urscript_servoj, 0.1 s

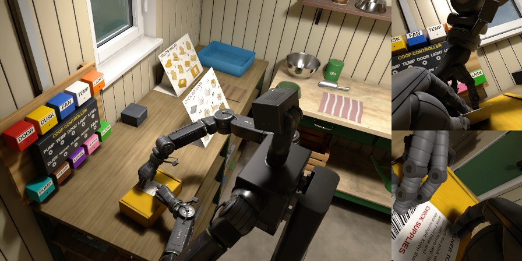R joints 77 16 -94 77 87 -42 -30, 553 69 91, 18 -1 -98, 10 99 1, 43, tips 13 11 104, 19 66 105, 5 68 105, -8 34 56, -18 33 50. L joints 26 46 -74 122 -51 -55 113, 471 68 99, 66 -41 -63, -71 -7 -70, 0, tips 12 -33 104, 20 -44 106, 6 -45 105, -9 -35 49, -18 -34 45. Torso joints 794. Base. Camera -91 798 1210, 38 -67 -64, -84 -54 6
servoj([1.3379, 0.2791, -1.6365, 1.3400, 1.5269, -0.7271, -0.5213]) # right
rq_move(118) # right
set_thumb([0.013, 0.011, 0.104]) # right
set_index([0.019, 0.066, 0.105]) # right
set_middle([0.005, 0.068, 0.105]) # right
set_ring([-0.008, 0.034, 0.056]) # right
set_little([-0.018, 0.033, 0.050]) # right
servoj([0.4554, 0.8032, -1.2828, 2.1239, -0.8907, -0.9556, 1.9721]) # left
rq_move(255) # left
set_thumb([0.012, -0.033, 0.104]) # left
set_index([0.020, -0.044, 0.106]) # left
set_middle([0.006, -0.045, 0.105]) # left
set_ring([-0.009, -0.035, 0.049]) # left
set_little([-0.018, -0.034, 0.045]) # left
set_torso([0.794])
set_base([0.000, 0.000, 0.0000])

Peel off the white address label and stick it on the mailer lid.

servoj([1.3354, 0.2719, -1.6438, 1.3291, 1.5222, -0.7309, -0.5215]) # right
rq_move(114) # right
set_index([0.021, 0.069, 0.106]) # right
servoj([0.4564, 0.8044, -1.2822, 2.1256, -0.8876, -0.9553, 1.9712]) # left
rq_move(248) # left
set_thumb([0.012, -0.031, 0.104]) # left
set_index([0.020, -0.046, 0.106]) # left
set_middle([0.006, -0.048, 0.105]) # left
set_little([-0.017, -0.034, 0.045]) # left
